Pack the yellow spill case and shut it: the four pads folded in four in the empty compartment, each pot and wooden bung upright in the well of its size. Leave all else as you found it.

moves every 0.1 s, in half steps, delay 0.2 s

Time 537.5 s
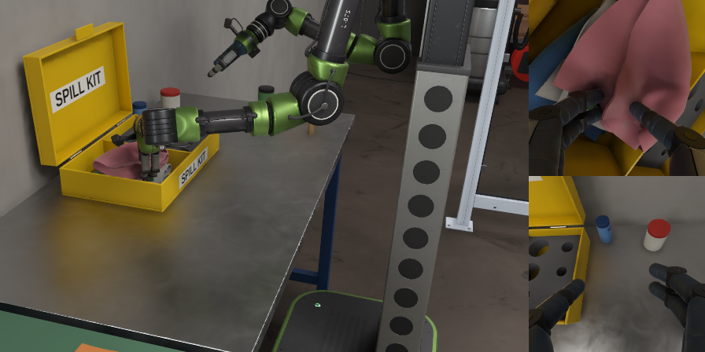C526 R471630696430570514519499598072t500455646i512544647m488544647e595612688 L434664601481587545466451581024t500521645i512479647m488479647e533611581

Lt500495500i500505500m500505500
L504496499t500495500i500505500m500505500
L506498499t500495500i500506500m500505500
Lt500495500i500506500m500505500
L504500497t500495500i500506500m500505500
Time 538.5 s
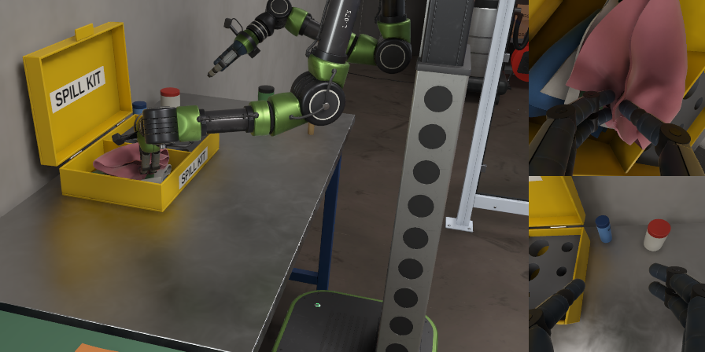C526 R471630696430570514519499598072t500455646i512544647m488544647e595612688 L435663600481587545466451581004t500512647i512491649m488490648e534612581

Lm500509499
Lt500490496i500509496m500507496
Lt500481491i500517493m500514493
Lt500472485i500524488m500520488
Lt500471483i500525487m500522487
Lm500522488
hold
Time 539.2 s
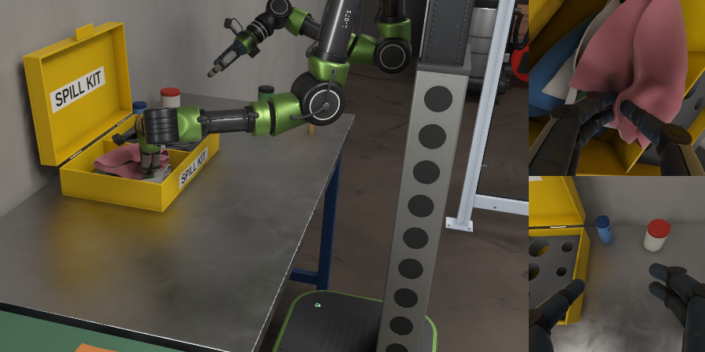C526 R471630696430570514519499598072t500455646i512544647m488544647e595612688 L435663599481587545466451581001t500512646i512493648m488494648e534612581

Lt500472484
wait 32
L502496498500502500500
L503494495498504498500
L502490491493506497500
L500488490491508498500
L500486488491508498500
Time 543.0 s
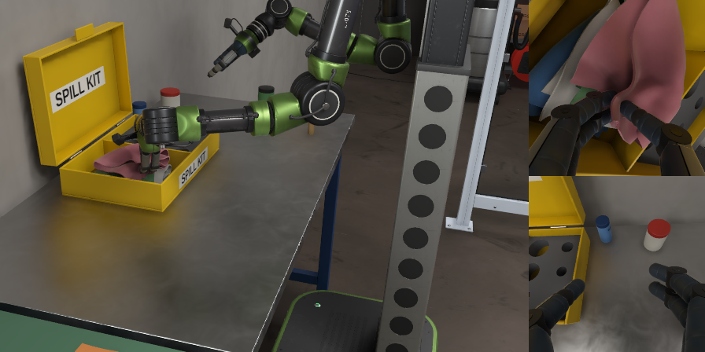C526 R471630696430570514519499598072t500455646i512544647m488544647e595612688 L435663599482588545467452581001t500511646i512493648m488494647e533611581

L500486488491508496500
L501486487491508496500
L501486487489510496500
L500488490491508498500
L500490492493506497500
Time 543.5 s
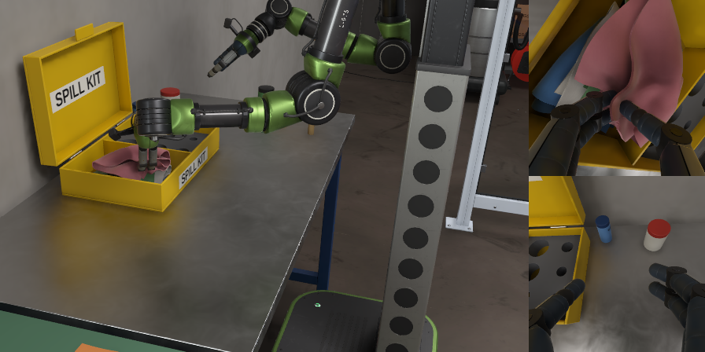C526 R471630696430570514519499598072t500455646i512544647m488544647e595612688 L435661596487591540471458586001t500511646i512493648m488494647e530611580

L501494496496504499500
hold
hold
hold
hold
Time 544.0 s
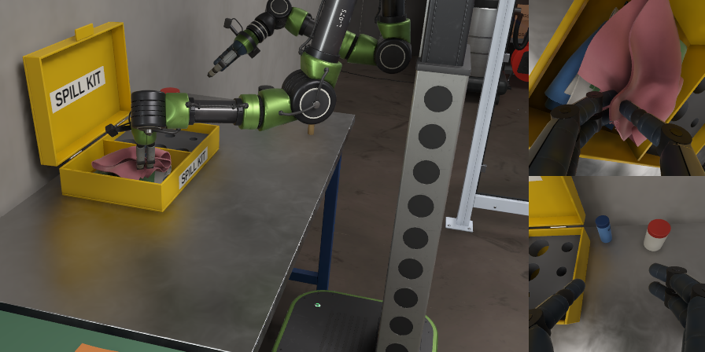C526 R471630696430570514519499598072t500455646i512544647m488544647e595612688 L434659595490593536474462589001t500511646i512493648m488493648e529610580

hold
hold
hold
hold
hold
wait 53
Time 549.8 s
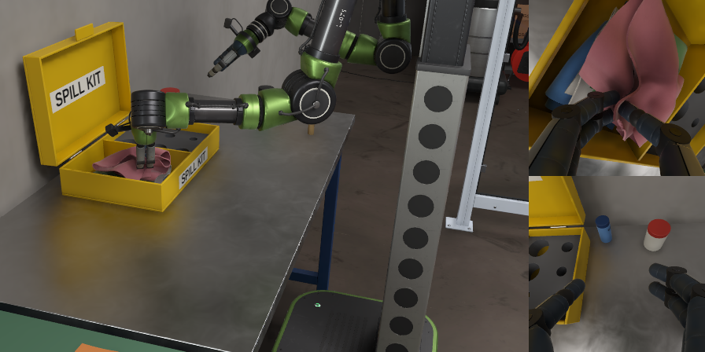C526 R471630696430570514519499598072t500455646i512544647m488544647e595612688 L434659595490593536474462589000t500509645i512495647m488495647e529610580

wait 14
L502502500
L502506500
L502508500
L502510502
hold
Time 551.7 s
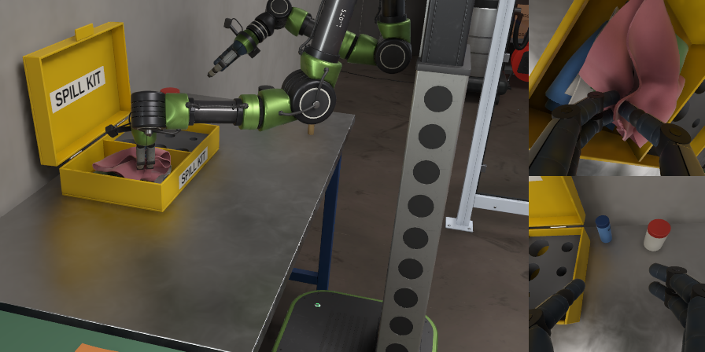C526 R471630696430570514519499598072t500455646i512544647m488544647e595612688 L434660595490593536474462589000t500509645i512495647m488495647e529610580

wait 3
L502498500t500475486m500520489
Lt500480489i500516491m500515491
Lt500495496i500502496m500501496
Lt500508500i500490499m500490499
Lt500511501i500487500m500488500
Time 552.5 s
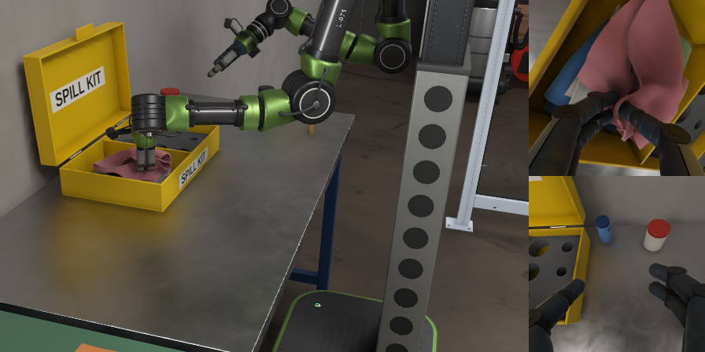C526 R471630696430570514519499598072t500455646i512544647m488544647e595612688 L434661595490593536474462589000t500509644i512493646m488492646e529610580

Lt500513502i500487501m500488501
Lt500507501i500493501m500493501
Lt500502500i500498500m500498500
Lt500499500
L502498502
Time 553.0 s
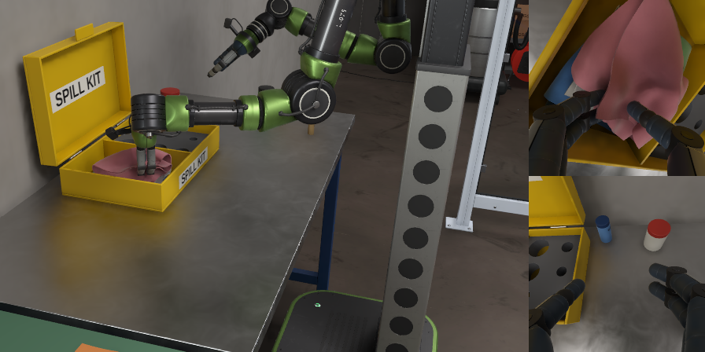C526 R471630696430570514519499598072t500455646i512544647m488544647e595612688 L434661595490593536474462589021t500520645i512481647m488481647e529610580

L501498504m500501500
L501496506
L500496508
hold
L499496506
L501496506
L501496504
